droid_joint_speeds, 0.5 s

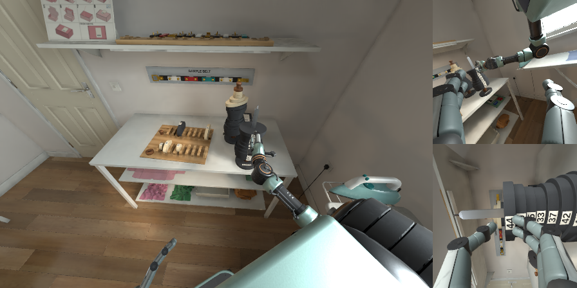R joints -12 29 112 -52 -41 -102, 557 -469 295, 86 -50 -1, -1 0 -100, 26, tips 0 -23 146, 12 20 146, -12 21 147. L joints -50 6 138 -82 77 154, 195 17 309, 15 -99 5, -90 -16 -40, 126, tips 0 75 145, 12 -74 147, -12 -74 147. Torso joints 797. Base. Head -26 43. Camera 125 -37 784, 66 -32 -68, -44 -90 0

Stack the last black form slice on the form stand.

[-0.21, -0.08, 0.37, 0.05, -0.35, 0.00, 0.78, 0.000, -0.002, -0.002, 0.000, 0.002, 0.000, 0.000, 0.002, 0.000, 0.00, 0.00, 0.00, 0.00, 0.00, 0.00, 0.00, 0.000, 0.000, 0.000, 0.000, 0.000, 0.000, 0.000, 0.000, 0.000, 0.000, 0.000, 0.000, 0.000, 0.00, 0.00]
